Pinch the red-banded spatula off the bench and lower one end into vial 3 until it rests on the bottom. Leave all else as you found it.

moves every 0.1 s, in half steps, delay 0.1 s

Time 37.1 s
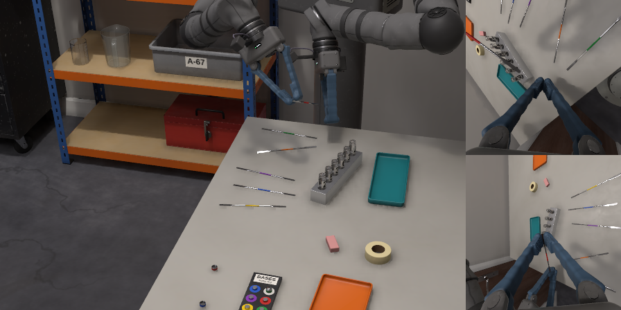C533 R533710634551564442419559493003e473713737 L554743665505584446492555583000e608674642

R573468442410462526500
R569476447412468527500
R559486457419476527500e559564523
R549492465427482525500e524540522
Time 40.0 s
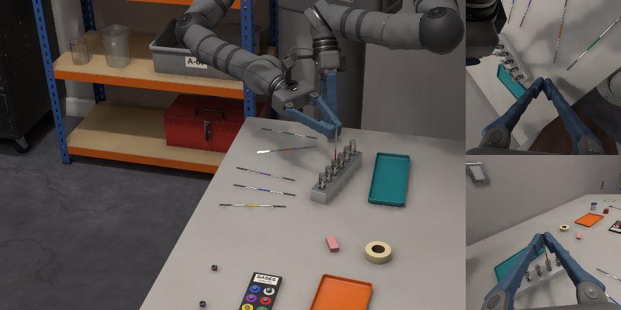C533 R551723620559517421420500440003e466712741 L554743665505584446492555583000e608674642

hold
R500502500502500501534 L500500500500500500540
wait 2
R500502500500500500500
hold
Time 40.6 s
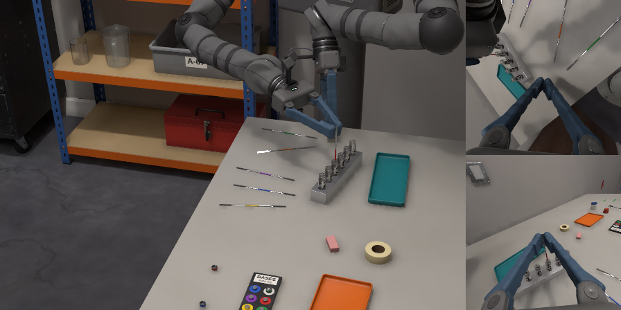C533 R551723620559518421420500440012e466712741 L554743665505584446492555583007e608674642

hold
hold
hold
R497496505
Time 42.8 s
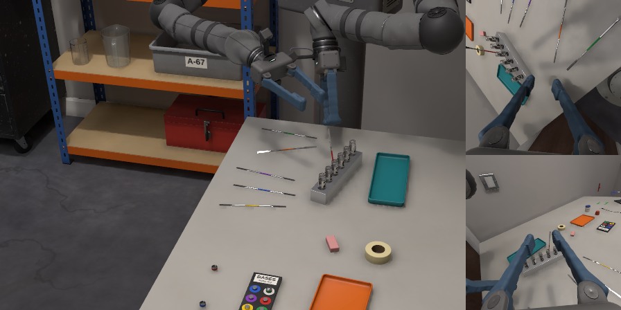C533 R539712636559517421420500440040e449702753 L554743665505584446492555583040e608674642

done
